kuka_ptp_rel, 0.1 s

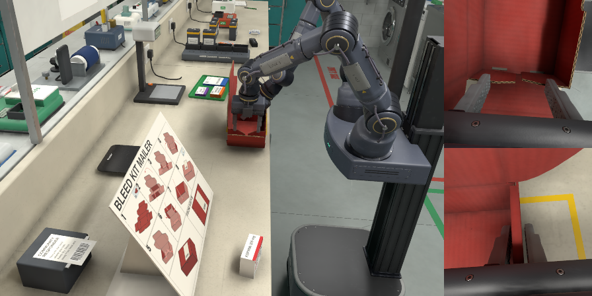R joints -35 43 -17 119 64 -23 -49, 503 -84 27, 62 -2 -78, 0 -100 3, 17. L joints -1 35 10 96 -20 53 -68, 486 128 79, 1 -18 -98, -100 0 -1, 72. Torso joints 531. Base. Camera 471 1431 744, 7 -86 -50, -100 -9 3

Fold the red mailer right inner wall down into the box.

R: PTP_REL {A1 -0.44, A2 -0.46, A3 -0.31, A4 0.07, A5 0.75, A6 0.30, A7 -0.67}
L: PTP_REL {A1 0.72, A2 -2.57, A3 0.53, A4 0.36, A5 0.99, A6 1.77, A7 -0.81}
L: GRIP(72.7)
